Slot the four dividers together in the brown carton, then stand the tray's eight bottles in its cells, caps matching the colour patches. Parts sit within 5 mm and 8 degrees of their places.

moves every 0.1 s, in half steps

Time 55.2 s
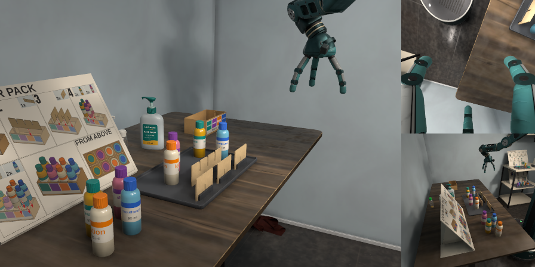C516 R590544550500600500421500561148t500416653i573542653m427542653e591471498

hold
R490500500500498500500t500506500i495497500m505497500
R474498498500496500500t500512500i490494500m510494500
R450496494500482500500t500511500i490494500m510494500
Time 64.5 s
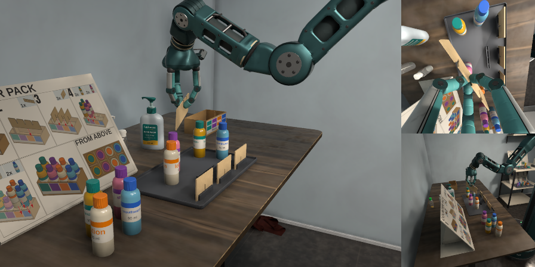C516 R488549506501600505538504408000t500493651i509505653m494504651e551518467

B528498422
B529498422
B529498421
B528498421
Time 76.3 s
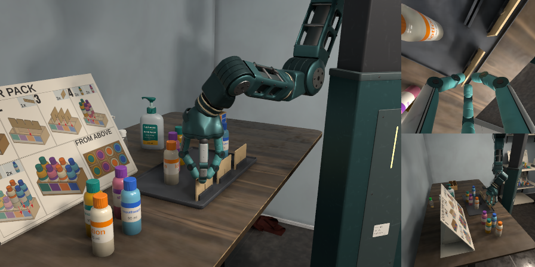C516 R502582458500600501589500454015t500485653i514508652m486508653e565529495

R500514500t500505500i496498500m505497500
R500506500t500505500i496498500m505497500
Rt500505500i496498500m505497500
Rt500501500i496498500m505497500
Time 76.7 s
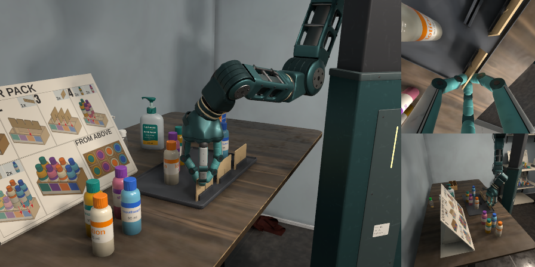C516 R502584458500600500589500454006t500489653i510506653m490506653e565529495

Rt500500499i501500500m506497499
Rt500505498i497498498m505497497
Rt500510495i492495495m508495494
Rt500514493i487493492m512493491
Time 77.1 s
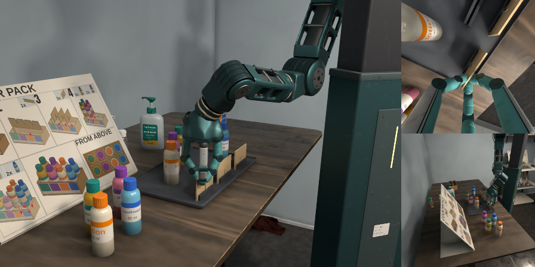C516 R502584458500600500589500454003t500489653i509505652m493504653e565529495

R500496500t500514493i488493493
R500482500i488493493m513492492
R501462502
R501436511
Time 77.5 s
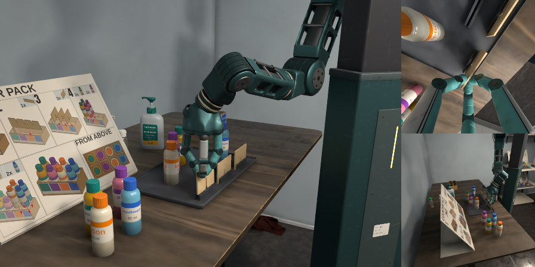C516 R502578458500600500589500454001t500489653i507504651m494504652e565529495

R499418522500502500500
R497416547498510500500
R497424569498518500500
R497440588500524500500
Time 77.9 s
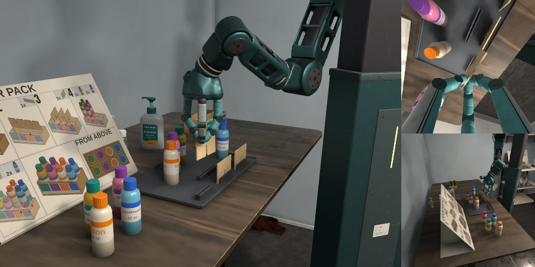C516 R501560470499600499584500446001t500489653i507504651m494504652e564530498

R497454596500530500500
R495466602500534500500
R495474604500534500500
R494482606500534500500
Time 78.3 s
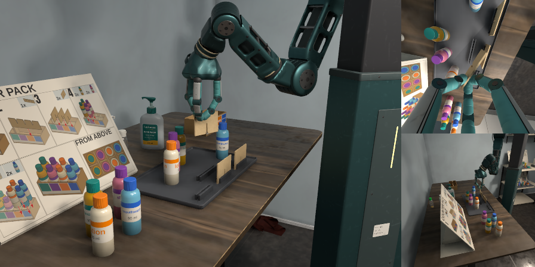C516 R501553492499600498568499427001t500489653i507504651m494504652e563531505

R494486608500534500500
R496492608500532500500
R496496608501532502500
R496498606501534502500
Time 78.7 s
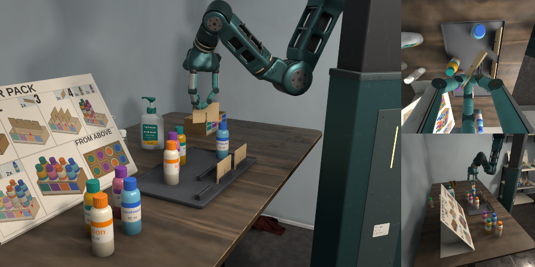C516 R500552516497600498548499412001t500489653i507504651m494504652e562532513

R496498606500534502500
R496498608500532502500
R494500608501532502500
R494500608502534500500i490493493m512492492
